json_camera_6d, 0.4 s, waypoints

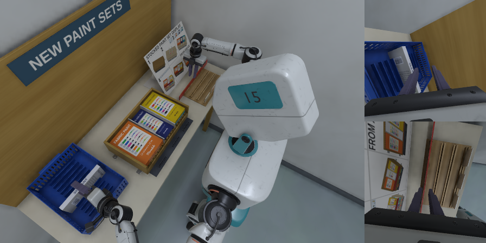R 67 -303 1302, -5 52 85, 86 45 -22, 22. L -424 273 820, -83 -18 52, -22 -76 -61, 45. Base. Camera 1057, 5 -52 -85
{"right": {"position": [0.067, -0.303, 1.302], "rotation": [0.502, -0.727, 0.469, 0.863, 0.453, -0.222], "gripper": 0.022}, "left": {"position": [-0.424, 0.273, 0.820], "rotation": [-0.509, 0.623, -0.595, -0.216, -0.761, -0.612], "gripper": 0.045}, "base": [0.000, 0.000, 0.000]}

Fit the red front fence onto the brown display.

{"right": {"position": [0.082, -0.314, 1.350], "rotation": [0.502, -0.727, 0.468, 0.863, 0.454, -0.221], "gripper": 0.022}, "left": {"position": [-0.424, 0.273, 0.820], "rotation": [-0.509, 0.623, -0.595, -0.216, -0.761, -0.612], "gripper": 0.045}, "base": [0.000, 0.000, 0.000]}
